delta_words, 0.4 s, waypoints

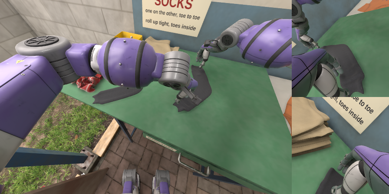R 315 351 490, 0 100 0, 8 0 100, 41, tips 15 19 124, 21 75 126, 4 75 125, -12 75 122. L 159 351 240, 0 100 0, -78 0 -62, 40, tips 15 -20 124, 21 -74 126, 4 -76 125, -12 -76 121. Base. Head 0 55. Camera 1235, 0 82 57, 100 0 0

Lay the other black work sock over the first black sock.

R left 110 up 55 near 54 cw 3 open 1t500499500i500500500m500500500r500500500 L left 147 up 36 away 14 cw 3 open 2t500502501i500499499m500501500r500500500 B500500500
